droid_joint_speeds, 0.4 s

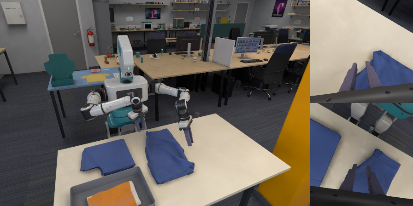R joints 94 17 -74 91 -76 100 -121, 410 2 902, -12 16 -98, -30 93 19, 30. L joints 96 27 -82 63 -108 94 -102, 653 248 889, 28 17 -94, 68 -73 7, 27. Torso joints 216. Base. Camera 1405 -305 1635, -82 34 -46, 37 93 1

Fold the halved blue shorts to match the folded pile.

[0.03, 0.02, -0.05, 0.13, -0.02, -0.09, 0.79, 0.74, -0.05, 0.18, 0.14, 0.11, 0.20, 0.05, 0.21, 0.76, 0.000, 0.000, 0.000, 0.000]
